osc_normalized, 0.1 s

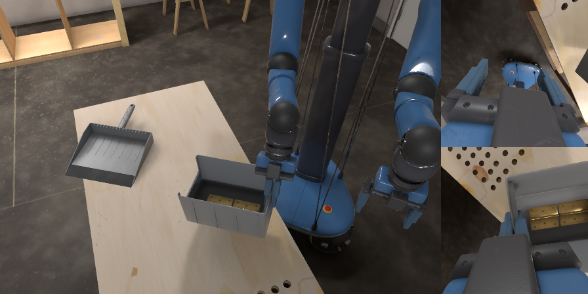R 707 -38 183, 49 11 -87, 12 -99 -5, 7. L 684 216 257, 0 0 -100, 0 -100 0, 94. Camera 1232 62 950, -62 -28 -73, -41 91 0

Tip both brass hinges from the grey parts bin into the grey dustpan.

[-0.026, -0.134, 0.050, 0.049, -0.001, -0.094, 0.99, 0.000, 0.000, 0.000, 0.000, 0.000, 0.000, -1.00]
